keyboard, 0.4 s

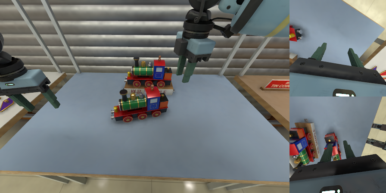R 131 191 309, -1 100 1, 23 1 -97, 36. L -346 264 234, 0 100 -1, -98 -1 -18, 70. Base. Camera 444, 0 69 73, 100 0 0

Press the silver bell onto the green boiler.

R> d95 r13 s19
